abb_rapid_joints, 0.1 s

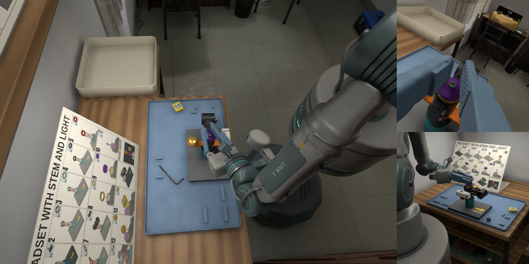R joints -53 53 108 -70 81 -22, 481 213 176, 57 -78 -26, -80 -60 5, 15. Torso joints 263. Camera 464 571 801, 8 -48 -88, -98 -22 3
MoveAbsJ [-52.7,52.9,107.9,-69.6,81.1,-21.6], vmax, fine, tool0;
g_MoveTo 14.7;
Set_torso [263.2];

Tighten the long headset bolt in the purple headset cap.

MoveAbsJ [-52.9,53.2,108.6,-71.4,80.3,-21.0], vmax, fine, tool0;
